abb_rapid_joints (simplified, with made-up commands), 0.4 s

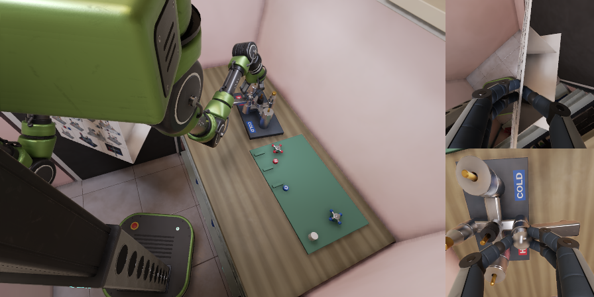R joints 20 26 86 -29 -85 -134, 604 -472 991, 0 1 -100, -33 94 1, 20, tips 0 -17 144, 12 20 146, -12 20 146. L joints -8 -4 142 -5 -103 160, 406 223 1072, -4 29 -96, 94 -32 -13, 0, tips 0 7 144, 12 -6 146, -12 -7 146. Torso joints 702. Base. Camera -175 -321 1671, 56 -4 -82, 5 -100 8
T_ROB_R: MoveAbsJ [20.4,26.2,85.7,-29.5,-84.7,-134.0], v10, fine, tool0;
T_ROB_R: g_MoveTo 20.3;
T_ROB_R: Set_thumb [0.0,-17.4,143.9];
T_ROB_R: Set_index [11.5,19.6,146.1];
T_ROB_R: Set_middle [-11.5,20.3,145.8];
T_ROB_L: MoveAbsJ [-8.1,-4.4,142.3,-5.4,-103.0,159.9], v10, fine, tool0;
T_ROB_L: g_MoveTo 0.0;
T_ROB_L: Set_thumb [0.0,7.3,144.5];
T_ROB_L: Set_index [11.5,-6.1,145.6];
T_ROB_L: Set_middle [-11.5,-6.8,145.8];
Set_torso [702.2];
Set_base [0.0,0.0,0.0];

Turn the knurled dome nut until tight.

T_ROB_R: MoveAbsJ [19.2,29.6,80.5,-37.3,-94.2,-116.9], v80, fine, tool0;
T_ROB_R: g_MoveTo 5.3;
T_ROB_R: Set_thumb [0.0,9.2,129.8];
T_ROB_R: Set_index [11.5,-4.9,135.7];
T_ROB_R: Set_middle [-11.5,-3.1,136.3];
T_ROB_L: MoveAbsJ [-8.1,-4.3,142.4,-5.4,-103.0,159.9], v10, fine, tool0;
T_ROB_L: Set_thumb [0.0,-17.3,129.9];
T_ROB_L: Set_index [11.5,15.9,132.5];
T_ROB_L: Set_middle [-11.5,16.6,132.4];
Set_base [0.2,-0.1,0.0];
